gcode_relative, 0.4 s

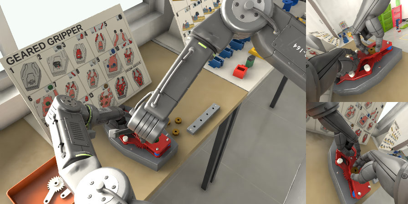R 494 -49 76, 1 0 -100, 62 -79 0, 16, tips 12 25 104, 20 54 105, 5 53 105, -8 36 47, -18 35 42. L 557 -40 53, -32 -17 -93, 14 97 -22, 0, tips 27 -65 79, 24 -93 102, 4 -33 54, -8 -31 50, -19 -31 46. Base. Camera 199 316 701, 40 -56 -72, -80 -59 1

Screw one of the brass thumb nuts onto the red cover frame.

T1 G91 G1 X0.4 Y0.7 Z-0.2 A0.1 B0.0 C1.5 S14.6
T1 M100 (thumb) -3.4 -11.7 3.2
T1 M100 (index) 1.0 5.6 0.7
T1 M100 (middle) 0.0 4.7 1.9
